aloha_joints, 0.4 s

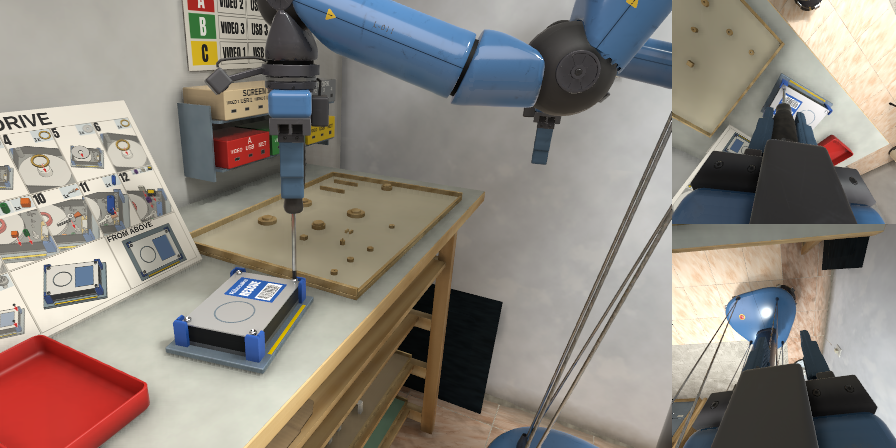R joints 4 -35 137 0 -101 -1, 222 -225 150, 1 0 -100, -5 -100 0, 45. L joints 9 21 88 0 -110 -166, 553 287 186, 0 0 -100, -38 92 0, 30. Torso joints 845. Base. Camera 300 830 360, 31 -88 -36, -94 -34 2
[0.150, 0.374, 1.536, -0.001, -1.914, -2.901, 0.32, 0.067, -0.613, 2.389, 0.001, -1.769, -0.013, 0.48, 0.845, 0.000, 0.000, 0.000]

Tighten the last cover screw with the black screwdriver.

[0.150, 0.373, 1.547, 0.000, -1.919, -2.062, 0.00, 0.066, -0.612, 2.388, 0.001, -1.769, -0.012, 0.48, 0.845, 0.000, 0.000, 0.000]
